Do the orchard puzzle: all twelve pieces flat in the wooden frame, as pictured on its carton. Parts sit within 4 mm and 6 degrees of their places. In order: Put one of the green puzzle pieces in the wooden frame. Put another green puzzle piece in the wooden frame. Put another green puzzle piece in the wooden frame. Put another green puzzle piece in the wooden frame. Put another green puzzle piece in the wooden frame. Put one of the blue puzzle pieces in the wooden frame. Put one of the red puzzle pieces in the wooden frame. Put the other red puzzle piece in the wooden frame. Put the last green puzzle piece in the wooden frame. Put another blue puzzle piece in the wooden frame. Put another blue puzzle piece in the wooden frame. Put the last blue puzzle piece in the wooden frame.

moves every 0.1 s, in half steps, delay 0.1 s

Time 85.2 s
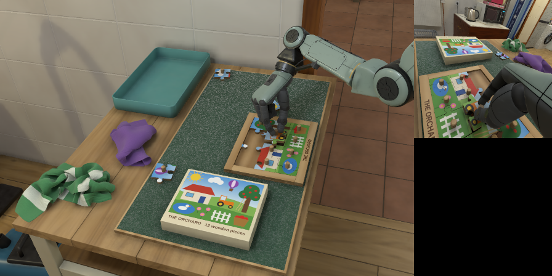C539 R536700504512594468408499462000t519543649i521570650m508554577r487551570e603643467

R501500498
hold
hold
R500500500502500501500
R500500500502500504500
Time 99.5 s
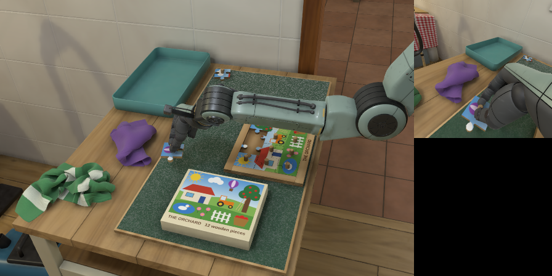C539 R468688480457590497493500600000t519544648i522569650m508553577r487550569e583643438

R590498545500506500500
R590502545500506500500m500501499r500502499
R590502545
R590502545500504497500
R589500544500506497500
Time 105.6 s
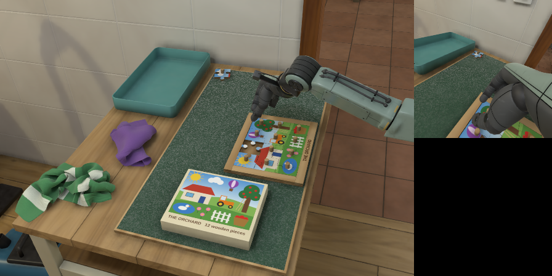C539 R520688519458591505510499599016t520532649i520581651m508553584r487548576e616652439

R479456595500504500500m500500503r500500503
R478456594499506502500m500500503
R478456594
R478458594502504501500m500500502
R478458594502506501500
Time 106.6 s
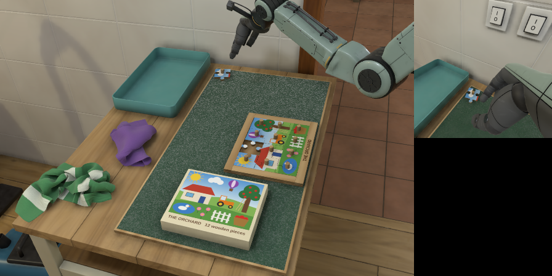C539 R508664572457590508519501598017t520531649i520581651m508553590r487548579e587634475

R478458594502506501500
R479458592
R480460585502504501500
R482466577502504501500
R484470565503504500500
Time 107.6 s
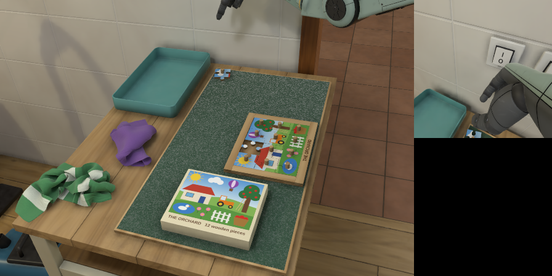C539 R500650604457589510523500597017t519531649i520581651m508553590r487548579e575606500

hold
hold
R500502500
R500502500
hold
hold
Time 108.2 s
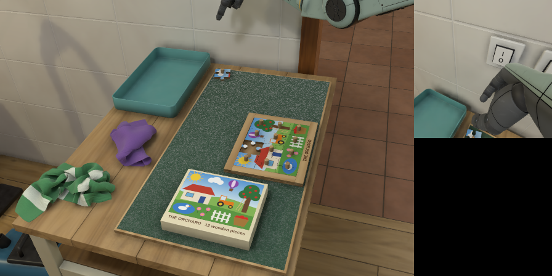C539 R500651604457589511523500597017t519531649i520581651m508553590r487548579e575606500

hold
R500506500
R500516500e500514500
R500526500e500528500
R499534502e500536500
R499542502e500540500
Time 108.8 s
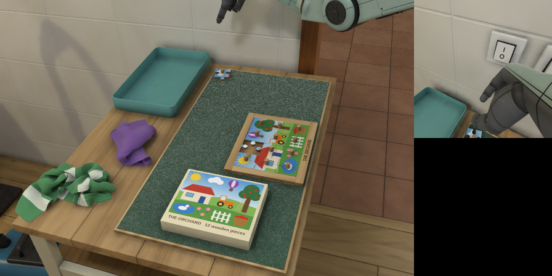C539 R500655604457589511523500597017t519531649i520581651m508553590r487548579e575611500

R500552500e500542500
R500548500e500542500
R500542500e500542500
R501540498e500542500
R501538498e500540500
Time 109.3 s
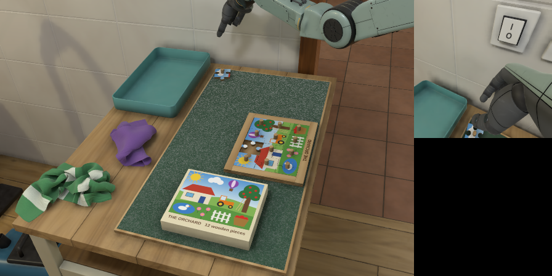C539 R500668604457589511523500597017t519531649i520581651m508553590r487548579e575623500

R500536500e500538500
R500538500e500538500
R500538500e500538500
R500538500e500538500
R500536500e500538500
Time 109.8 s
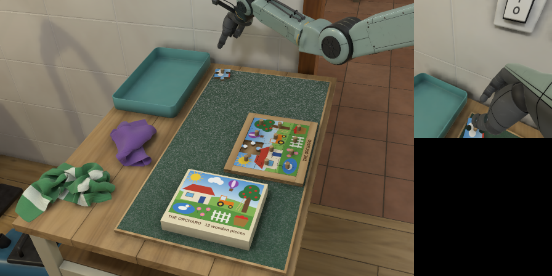C539 R500679604457589511523500597017t519531649i520581651m508553590r487548579e575633500

R500538500e500538500
R500538500e500540500
R500540500e500542500
R500540500e500542500
R500542500e500542500
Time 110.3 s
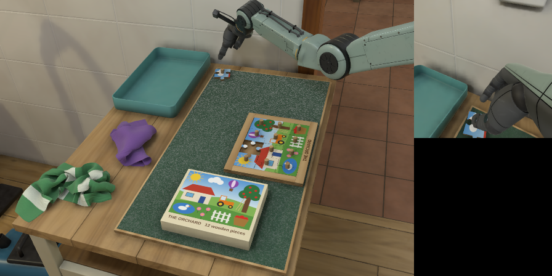C539 R500690604457589511523500597017t519531649i520581651m508553590r487548579e575645500

R500540500e500542500
R500538500e500542500
R500532500e500542500
R500522500e500532500
R500510500e500516500
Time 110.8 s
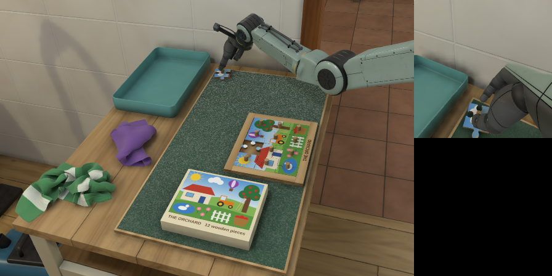C539 R500700604457590511523500597017t519531649i520581651m508553590r487548579e574656500

hold
hold
hold
Rt500502500i500498500
R500510500499500502500t500505500i500494500
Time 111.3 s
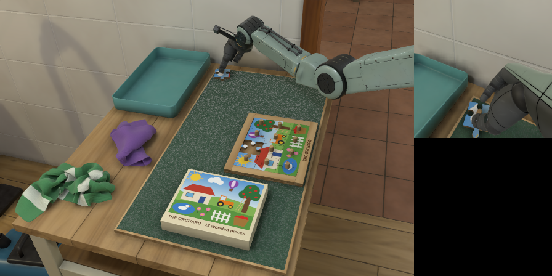C539 R500701604457589511523500597016t520532649i520581651m508553590r487548579e574656500

R501516498t500506500i501493500
R501518498t500506500i501493500
R500516500t500505500i501493500
R500510500t500505500i501493500
Rt500506500i501493500
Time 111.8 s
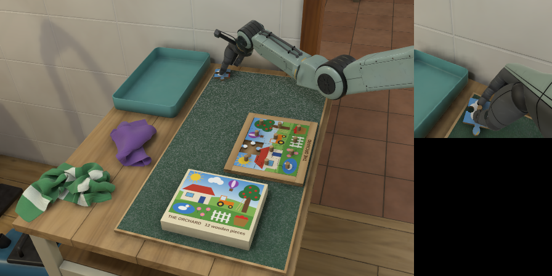C539 R500705604456589510523501597002t520540649i522570651m508553590r487548579e575657500

Rt499506500i500496500
Rt500504498i500495498m500500499
Rt501507497i501491496m500500497r500500498
Rt502510496i502488495m500499496r500500496
Ri502489496m500500496
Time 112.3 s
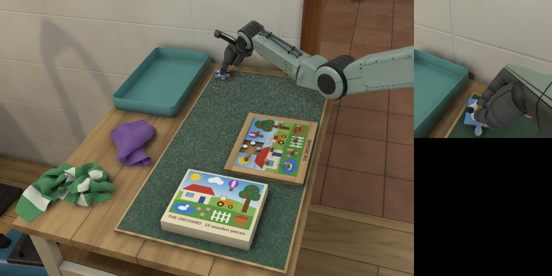C539 R500705604456589510523500597000t519542649i522568650m508552587r487549577e575657500

Rm500500496r500500497
Rm500500496r500500497
Rm500500496r500500497
Rm500500496r500501497
R500498500m500500496r500501497
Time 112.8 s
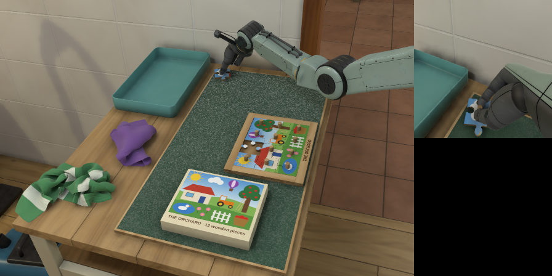C539 R500705604456589510523500597000t519542649i522567650m508553580r487549572e575657500

hold
Rm500501497r500501497
hold
hold
R500496500r499502499
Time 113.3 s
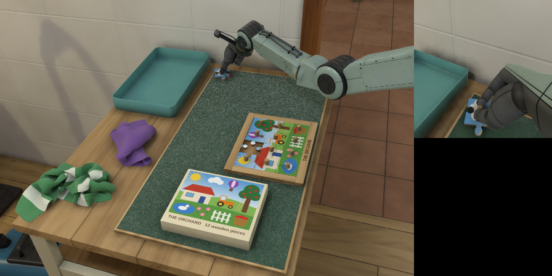C539 R500704604456589510523500597000t519542649i522567650m508554576r487550568e575657500

R500486500e500486500
R500474500e500470500
R500462500e500460500
R501452498e500460500
R500448500e500460500
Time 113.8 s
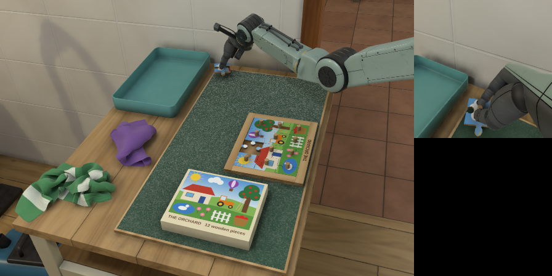C539 R500696604456589510523500597000t519542649i522567650m508554576r486552567e575649500

R500458500e500462500
R500464500e500462500
R500464500e500462500
R500464500e500462500
R501462498e500462500
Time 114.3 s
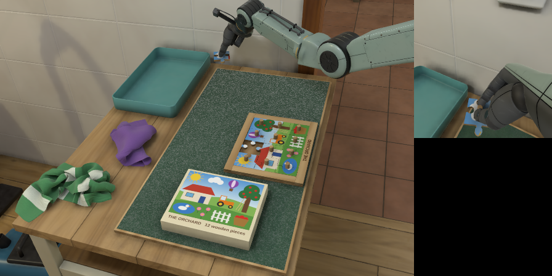C539 R500685604456589510523500597000t519542649i522567650m508554576r486552567e575638500

R501460498e501460498
R500458500e500458500
R500462500e500460500
R500464500e500460500
R500472500e500460500
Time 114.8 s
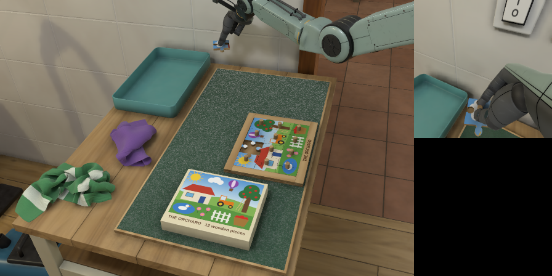C539 R500674604456589510523500597000t519542649i522567650m508554576r486552567e575627500

R500484500e500476500
hold
hold
hold
hold
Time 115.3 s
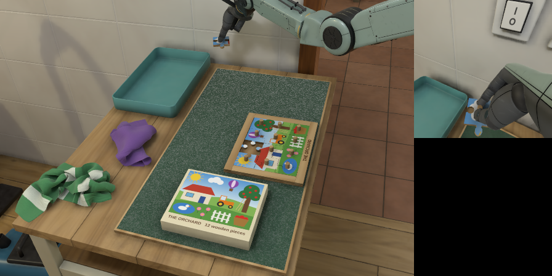C539 R500672604456589510523500597000t519542649i522567650m508554576r486552567e575624500

R501500496
R505504470500502500500
R510510442500504500500
R511514423500504500500
R511516410500506500500
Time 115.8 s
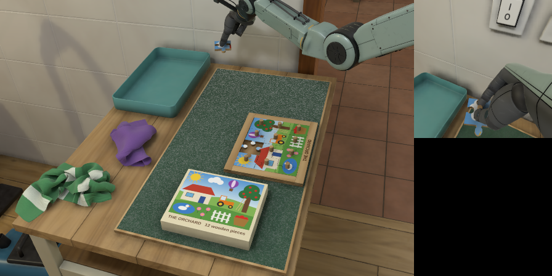C539 R502674593456589511525500597000t519542649i522567650m508554576r486552567e578636491

R514518404498508499500t503511497
R515518402498508499500
R516518401498508499500
R515520400497508500500
R513520401497508500500
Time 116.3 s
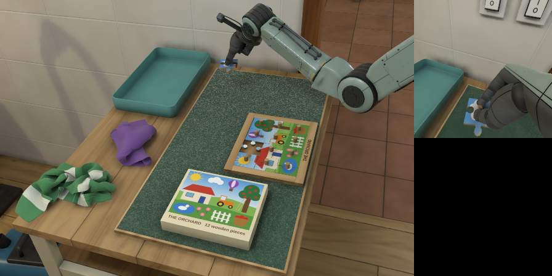C539 R506678566457589515533501594000t520542649i522567650m508554576r486552567e585653471

R515518402498508499500
R514518404498508499500
R514520404498508499500
R515520402497508497500
R515518402496508499500
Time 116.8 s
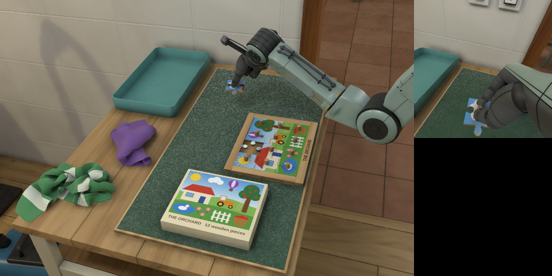C539 R511683540459589518541501591000t520542649i522567650m508554576r486552567e593662455

R515518402497508500500
R515518402498508499500
R515518402498508499500
R515520402498508499500
R514520404498510499500
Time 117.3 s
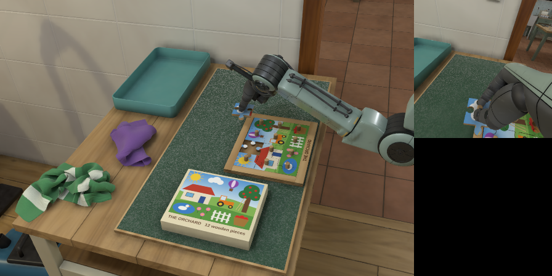C539 R515688513460589520548501588000t520542649i522567650m508554576r486552567e601667442

R514520407497510500500
R513528419497508500500
R510536435497506497500
R505542460497504497500
R501542483
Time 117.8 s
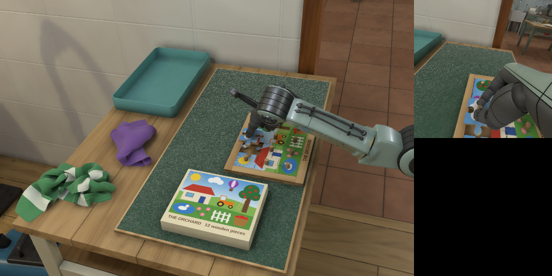C539 R518697494462590522555502584000t520542649i522567650m508554576r486552567e607669436

R500530497
hold
hold
hold
hold
R501502498502500501500
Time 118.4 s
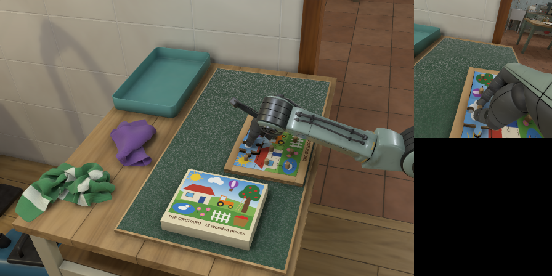C539 R518700494462590522554503584000t520542649i522567650m508554576r486552567e608669436

R501502498502498501500
R501504498502496501500
R500508500
R500512500
R500512500
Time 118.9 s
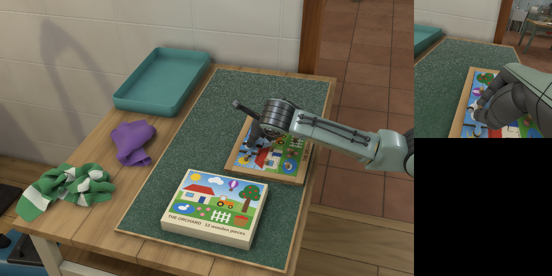C539 R518702493461589522553502585000t520542649i522567650m508554576r486552567e610669435

R500508500
hold
hold
R500502500t502509497i501492497
Rt501504499i501497499
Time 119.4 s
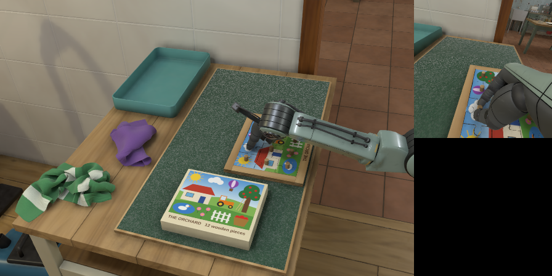C539 R518703493461589522553502585000t520542649i522567650m508554576r486552567e610669435

Rt500499500i501500500
R502498501i500501500
R502496501t500499500
R500492500t500499500i499501500
R498472499501498498500t500498500i499502500
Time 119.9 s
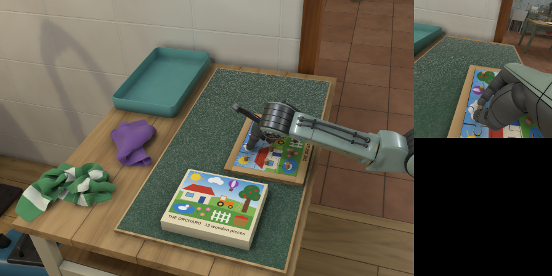C539 R518703493461589522553502585003t520540649i522570650m508554576r486552567e610669435

R498450499501496498500t500494500i499507500m500500502r500499502
R500434494500492500500t500492500i499510500r501497507
R499426486500488500500t500490500i499511500m500499508r501497508
R493430468500486500500t500490500i499511500m500499505r500498508
R487440447501484498500t500494500m500497506
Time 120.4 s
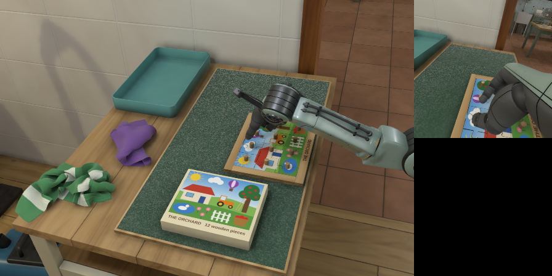C539 R518687491460589520547502588018t520530649i520581650m508553582r487549575e608669435

R483462430501484498500m500499505r500500503
R481486421500484500500m500499504
R482498422500484500500m500501502r500500501
R483500428500486500500m500501502
R485502435500490500500
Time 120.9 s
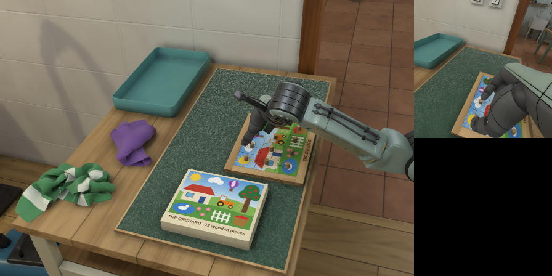C539 R513680471458589515533500594025t520525649i520587650m508551588r486549579e608669431

R487502444500494500500
R492500469
R498500490
hold
hold
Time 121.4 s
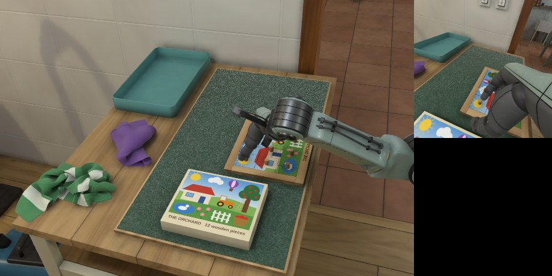C539 R511680461457589513529500596025t520525649i520587650m508552589r486549579e607669430

hold
hold
hold
hold
hold
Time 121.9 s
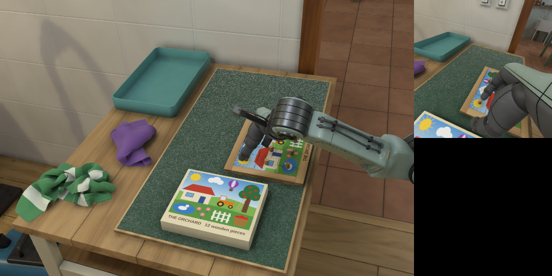C539 R511680461457589513529500596025t520525649i520587650m508552589r486549579e607669430

hold
hold
hold
hold
hold
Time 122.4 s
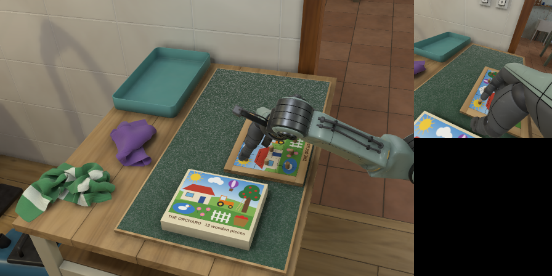C539 R511680461457589513529500596025t520525649i520587650m508552589r486549579e607669430

done
